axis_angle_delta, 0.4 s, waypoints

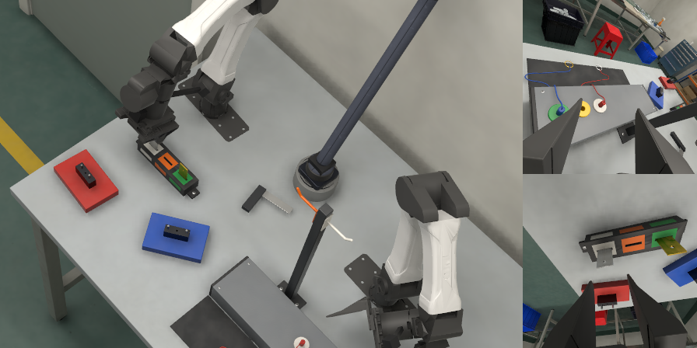R 259 -274 99, 31 0 -95, -5 100 -2, 48. L 265 322 128, 72 -56 -40, -43 -82 39, 75. Camera 926 544 1709, -42 -32 -85, -76 64 14

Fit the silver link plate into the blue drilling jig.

right position: -0.9 -0.7 -2.6; rotation: 0.01 0.99 -0.14 3.0; gripper: 3.7
